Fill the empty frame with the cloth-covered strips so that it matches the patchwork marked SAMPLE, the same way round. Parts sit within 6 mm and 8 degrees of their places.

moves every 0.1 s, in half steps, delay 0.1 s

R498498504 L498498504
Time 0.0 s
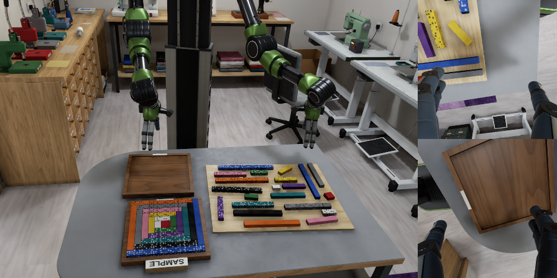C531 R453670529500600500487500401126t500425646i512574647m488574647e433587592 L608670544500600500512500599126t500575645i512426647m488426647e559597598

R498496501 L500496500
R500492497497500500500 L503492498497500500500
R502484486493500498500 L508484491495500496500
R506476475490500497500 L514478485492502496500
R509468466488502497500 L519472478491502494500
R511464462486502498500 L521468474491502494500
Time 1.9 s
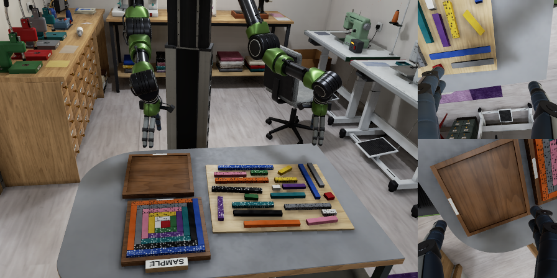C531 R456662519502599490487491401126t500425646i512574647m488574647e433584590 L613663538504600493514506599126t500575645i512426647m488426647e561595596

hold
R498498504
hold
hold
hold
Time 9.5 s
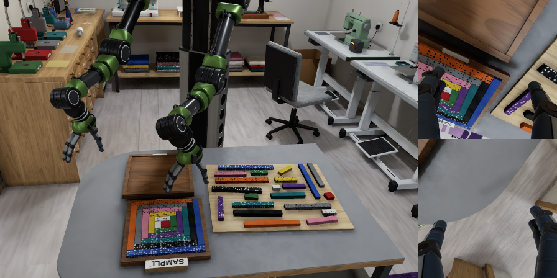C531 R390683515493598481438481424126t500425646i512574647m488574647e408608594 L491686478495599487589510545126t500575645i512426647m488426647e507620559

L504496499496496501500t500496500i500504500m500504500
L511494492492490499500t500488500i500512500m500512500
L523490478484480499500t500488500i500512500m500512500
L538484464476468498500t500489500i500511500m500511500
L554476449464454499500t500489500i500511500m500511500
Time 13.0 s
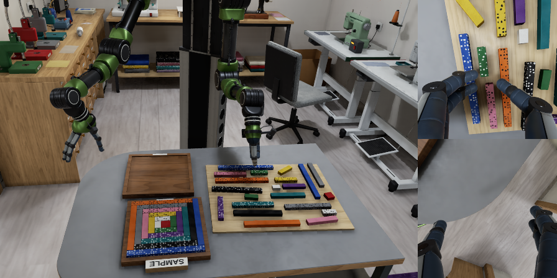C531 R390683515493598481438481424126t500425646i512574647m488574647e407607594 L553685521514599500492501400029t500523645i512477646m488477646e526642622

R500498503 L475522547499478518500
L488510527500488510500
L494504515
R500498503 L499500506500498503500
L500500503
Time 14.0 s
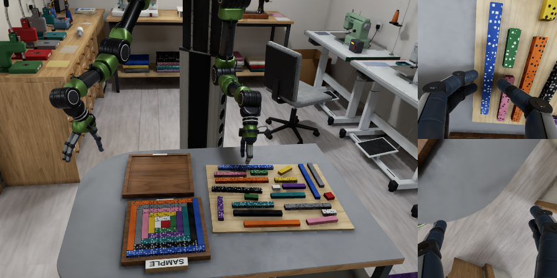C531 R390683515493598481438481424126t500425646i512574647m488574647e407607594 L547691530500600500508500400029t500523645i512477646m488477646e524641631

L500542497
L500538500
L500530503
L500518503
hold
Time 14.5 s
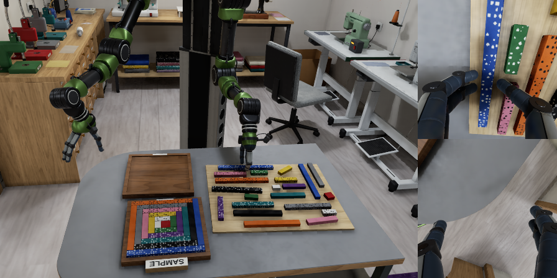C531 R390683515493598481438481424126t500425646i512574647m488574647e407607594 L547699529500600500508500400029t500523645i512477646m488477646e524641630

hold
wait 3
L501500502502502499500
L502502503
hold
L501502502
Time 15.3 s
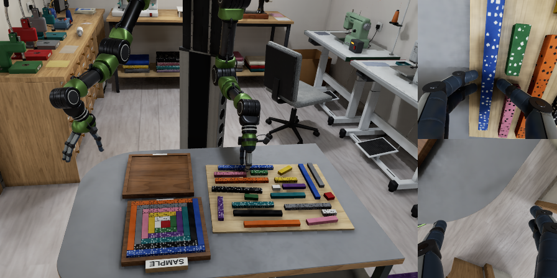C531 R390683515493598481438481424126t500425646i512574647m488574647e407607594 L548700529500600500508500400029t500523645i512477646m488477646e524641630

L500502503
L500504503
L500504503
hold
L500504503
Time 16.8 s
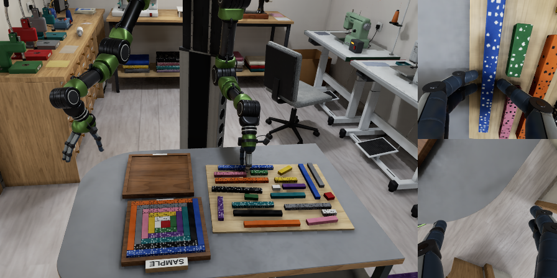C531 R390683515493598481438481424126t500425646i512574647m488574647e407607594 L548700529500600500508500400029t500524645i512477646m488477646e524641630

L501498502t500495500i500504500m500504500
Lt500495500i500506500m500506500
L501496502t500495500i500506500m500506500
Lt500495500
L500492503t500498499i500501499m500501499
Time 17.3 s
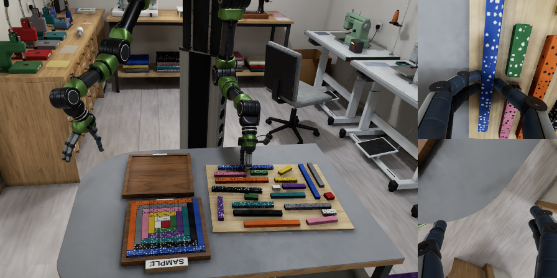C531 R390683515493598481438481424126t500425646i512574647m488574647e407607594 L548700529500600501507501400017t500517646i512483647m488483647e524641630

L498486501t500495498i500504498m500503498
L497476500500502500500t500492496i500506497m500506497
L492462499500510500500t500491496i500507497m500507497
L482452493500522500500m500507498
L468448487500538500500t500492497i500507498
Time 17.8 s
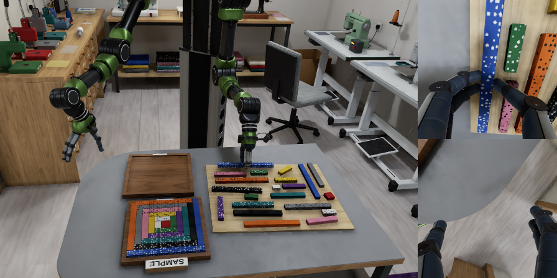C531 R390683515493598481438481424126t500425646i512574647m488574647e407607594 L547696529500600501505501400015t500516645i512484646m488484646e524641630

L449452479503558500500
L429460469503580500500
L413468461504598499500
L403476455504610499500
L397484453504616499500
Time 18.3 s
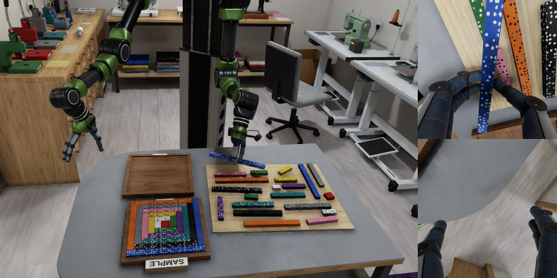C531 R390683515493598481438481424126t500425646i512574647m488574647e407607594 L535688524502600502459503409015t500516645i512484647m488484647e526642625

L393490451504618499500
L390494450503620498500
L387496450503620498500
L384496450502622496500
L383496448500622497500
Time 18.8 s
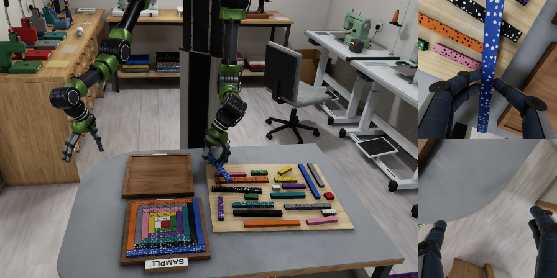C531 R390683515493598481438481424126t500425646i512574647m488574647e407607594 L514687514507600502406507466015t500516645i512484647m488484647e528642607

L383498448500622497500
L381500449500620497500
L379502449499620496500
L379504449498620497500
L377506447496618498500
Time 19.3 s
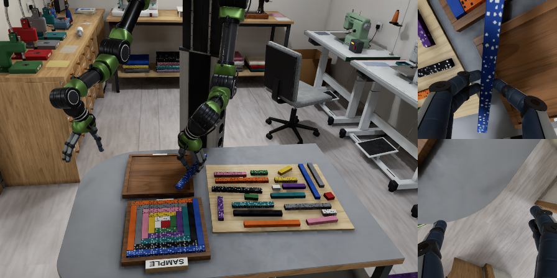C531 R390683515493598481438481424126t500425646i512574647m488574647e407607594 L491688502510599495412511547015t500516645i512484647m488484647e521637584

L378510444493616498500
L385512447493608498500
L399510456493596498500
L419508469496578498500
L444506482499558498500
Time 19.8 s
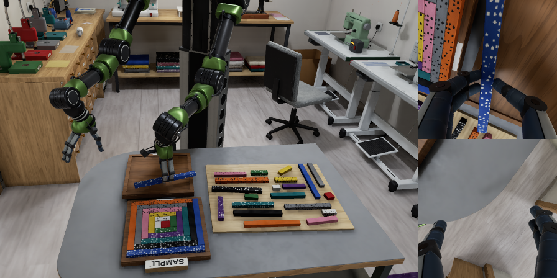C531 R390683515493598481438481424126t500425646i512574647m488574647e407607594 L468690491504599486468515593015t500516645i512484647m488484647e507624564

L466504491502538499500
hold
hold
hold
L500498503
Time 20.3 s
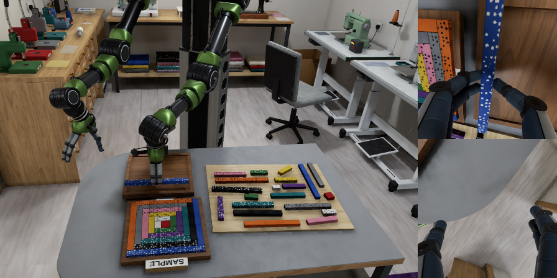C531 R390683515493598481438481424126t500425646i512574647m488574647e407607594 L462691489502599486489515598015t500516645i512484647m488484647e500617557

hold
L500498503498500501500
L502508503498500504500
L505522504498500507500
L507530502499500508500
L507528502t500493498i500508497m500508497
L506518501
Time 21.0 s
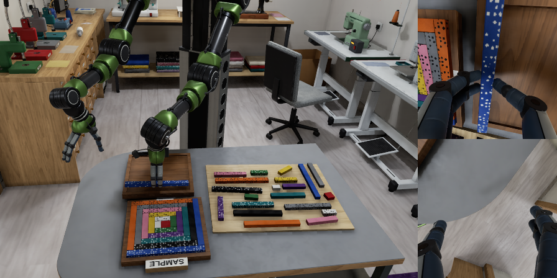C531 R390683515493598481438481424126t500425646i512574647m488574647e407607594 L463694489499599485488515598015t500516645i512484647m488484647e501617558

L506510501
L507502500
L508500501
hold
L505498504
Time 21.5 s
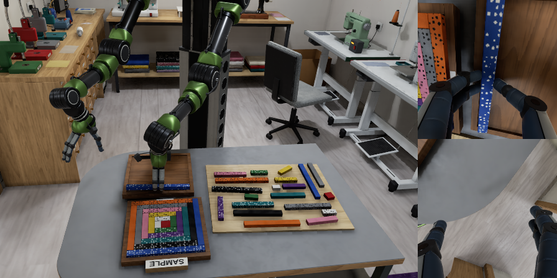C531 R390683515493598481438481424126t500425646i512574647m488574647e407607594 L464697489498599485488515598015t500516645i512484646m488484646e502617557

L502500503499500496500
L500500503501500492500
hold
L500498503501500494500
hold
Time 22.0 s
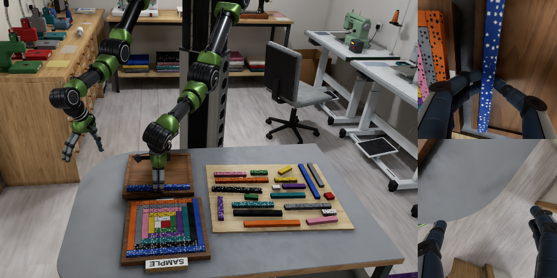C531 R390683515493598481438481424126t500425646i512574647m488574647e407607594 L464697489500599485489515598015t500516645i512484646m488484646e501616556

hold
hold
Lt500495499i500504499m500504499
Lt500499500i500501500m500501500
Lt500501500i500499500m500499500
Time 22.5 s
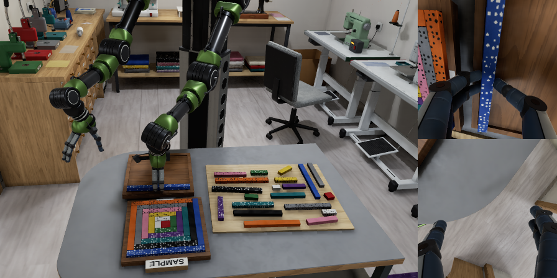C531 R390683515493598481438481424126t500425646i512574647m488574647e407607594 L464697489502599485489515598016t500517646i512484646m488484646e500615556

Lt500502500i500497500m500497500
Lt500503500i500497500m500497500
hold
Lt500502500
Li500499500m500499500
L501496504t500501500m500499500
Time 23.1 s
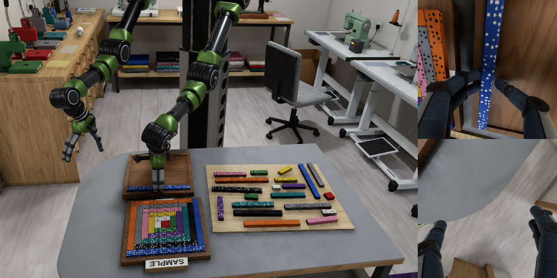C531 R390683515493598481438481424126t500425646i512574647m488574647e407607594 L464697489502599485489515598023t500521646i512481647m488481647e500615556

L501488504i500499500
L502478499498498501500
L506464488491494504500
L520458477485486506500
L547458469480476510500
L580462470478466511500
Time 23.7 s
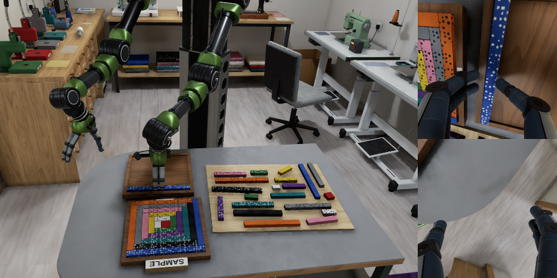C531 R390683515493598481438481424126t500425646i512574647m488574647e407607594 L465693487500598482486518597024t500521646i512480647m488480647e502618558

L620470480483456510500
L652476493489450508500
L674484504494446509500
L682490512499444508500
L684494518500444507500
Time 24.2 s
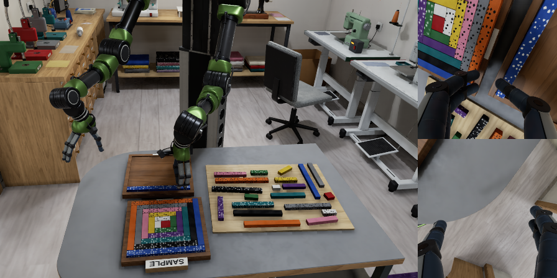C531 R390683515493598481438481424126t500425646i512574647m488574647e407607594 L488687483501596472457526587024t500521646i512480647m488480647e516628567

L684496521502444506500
L682498525504444505500
L682498528504444505500
L680498529504444505500
L681498531504446505500
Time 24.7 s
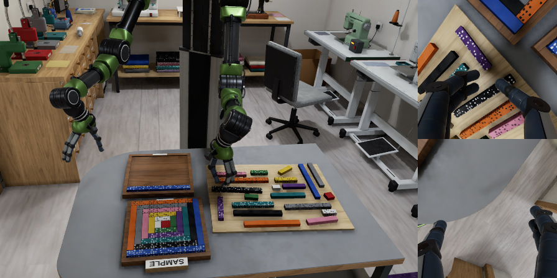C531 R390683515493598481438481424126t500425646i512574647m488574647e407607594 L524687486506597475427522564024t500521646i512480647m488480647e530633576

L680498532504446505500
L681500534505446506500
L679502538505446506500
L679504540505446506500
L678506546505448506500
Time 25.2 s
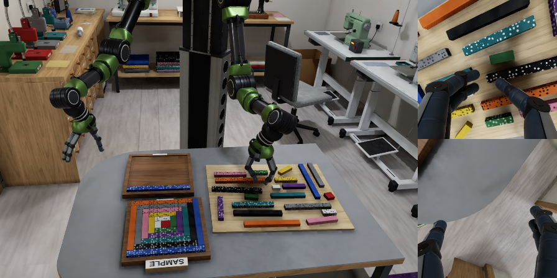C531 R390683515493598481438481424126t500425646i512574647m488574647e407607594 L560687492510598481407516534024t500521646i512480647m488480647e542633578

L676508550506450508500
L672512555509452508500
L657514559511458512500
L633516563514466512500
L601516561515476514500
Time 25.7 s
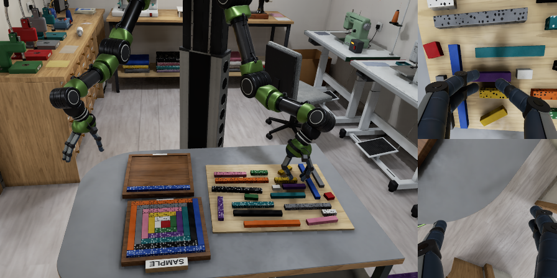C531 R390683515493598481438481424126t500425646i512574647m488574647e407607594 L595690502509599489400509501024t500521646i512480647m488480647e557629577

L564512555515486514500
L535508543514494512500
hold
L505500514
hold
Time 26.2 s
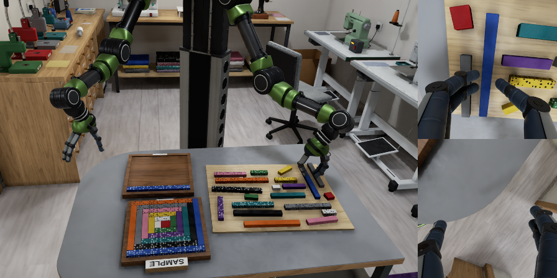C531 R390683515493598481438481424126t500425646i512574647m488574647e407607594 L609692511500600499400500491024t500521646i512480647m488480647e567624575

hold
hold
L498510504
L496520505
L496532505
L498534504
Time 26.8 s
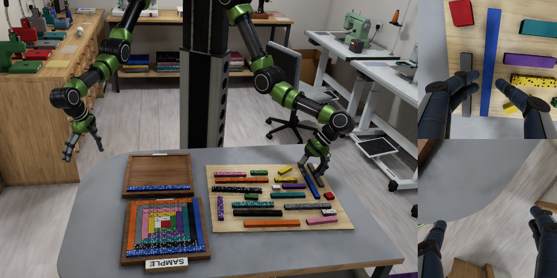C531 R390683515493598481438481424126t500425646i512574647m488574647e407607594 L609694512500600500400500491024t500521646i512480647m488480647e567623575

L498530501
L500522503
hold
L500504503
hold
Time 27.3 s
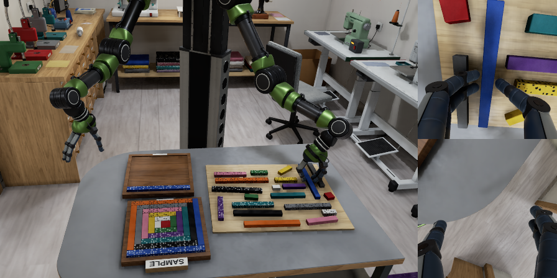C531 R390683515493598481438481424126t500425646i512574647m488574647e407607594 L609700512500600500400500491024t500521646i512480647m488480647e568622574

hold
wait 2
Lt500495500i500505500m500504500
Lt500494500m500505500
Li500505500m500505500
Li500506500m500505500
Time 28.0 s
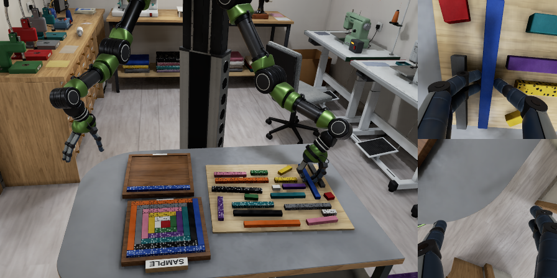C531 R390683515493598481438481424126t500425646i512574647m488574647e407607594 L609700512500600500400500491018t500517646i512483647m488483647e568622574

Lt500497499i500503499m500502499
Lt500493497i500504498m500504498
Lt500490496i500506497m500506497
hold
Li500508498m500507498
L498494504
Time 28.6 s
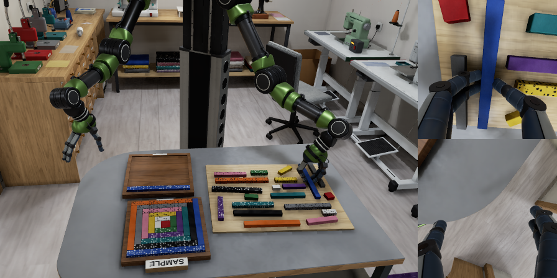C531 R390683515493598481438481424126t500425646i512574647m488574647e407607594 L609700512500600500400500491015t500516645i512484647m488484646e568622574

L498492504
L498486504
L497480502
L488466501
L476454501499498498500
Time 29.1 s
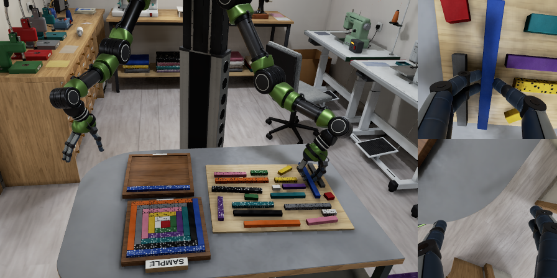C531 R390683515493598481438481424126t500425646i512574647m488574647e407607594 L608698512500600500400500491015t500516645i512484647m488484647e568623575

L450448500498494497500
L423452501496490495500
L387458503496488495500
L356466509498488494500
L331474512499490496500
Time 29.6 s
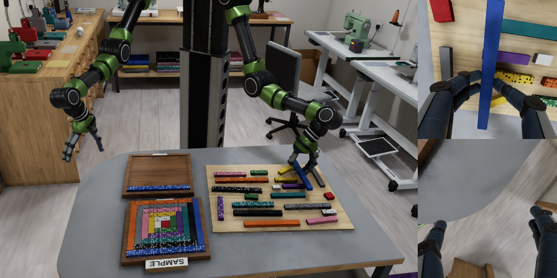C531 R390683515493598481438481424126t500425646i512574647m488574647e407607594 L595690512503600498401503486015t500516645i512484647m488484647e558630581

L318482518502494496500
L312488520
L310494524503500498500
L310496524503502498500
L311498522504502495500
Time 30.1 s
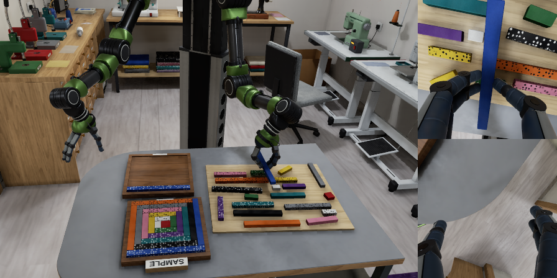C531 R390683515493598481438481424126t500425646i512574647m488574647e407607594 L560687514507600500402506483015t500516645i512484647m488484647e539639594

L312500520502504496500
L312504517502504496500
L312506517500506497500
L314510516499506496500
L318512515499506496500
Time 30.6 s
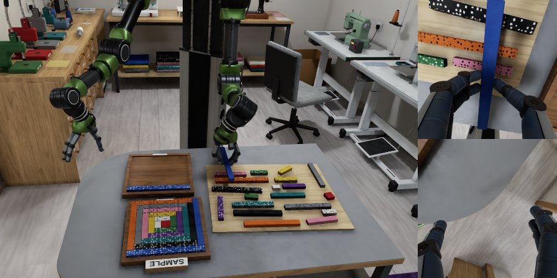C531 R390683515493598481438481424126t500425646i512574647m488574647e407607594 L523687518511599502402511486015t500516645i512484647m488484647e529642605

L325514514499506496500
L344516513500504497500
L368514512500502497500
L403512508
L434508505
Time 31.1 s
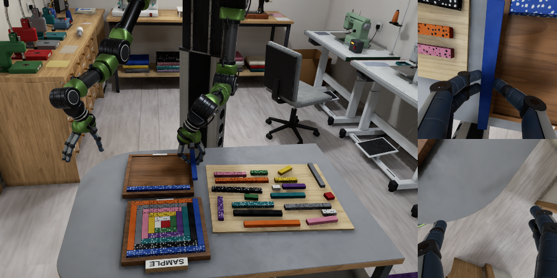C531 R390683515493598481438481424126t500425646i512574647m488574647e407607594 L491690520515599502402515488015t500516645i512484647m488484647e525642605

L462504503
hold
hold
hold
hold
Li500508496
